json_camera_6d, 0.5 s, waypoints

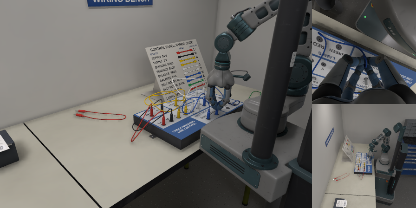R 257 6 997, 0 91 41, -92 16 -36, 1, tips 0 -10 156, 11 0 156, 0 10 157, -9 0 156. Base. Camera 1317, 0 -91 -41
{"arm": {"position": [0.257, 0.006, 0.997], "rotation": [0.396, 0.376, -0.838, -0.918, 0.160, -0.362], "gripper": 0.001, "thumb": [0.000, -0.010, 0.156], "index": [0.011, 0.000, 0.156], "middle": [0.000, 0.010, 0.157], "ring": [-0.009, 0.000, 0.156]}, "base": [0.000, 0.000, 0.000]}

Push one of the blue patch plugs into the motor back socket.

{"arm": {"position": [0.258, 0.006, 0.997], "rotation": [0.396, 0.373, -0.839, -0.918, 0.163, -0.361], "gripper": 0.027, "thumb": [0.000, -0.023, 0.158], "index": [0.024, 0.000, 0.158], "middle": [0.000, 0.024, 0.158], "ring": [-0.024, 0.000, 0.158]}, "base": [0.000, 0.000, 0.000]}
